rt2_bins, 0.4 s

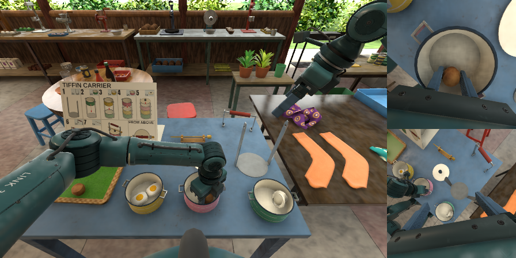R 508 -249 1150, 24 31 -92, 78 -63 -1, 110. L 396 -44 847, -1 2 -100, 65 -76 -2, 39. Base. Head 0 40. Camera 114 0 1386, 77 0 -64, 0 -100 0

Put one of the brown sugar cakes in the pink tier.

0 128 128 128 128 128 128 0 128 128 127 128 128 128 142 128 128 128 128 128
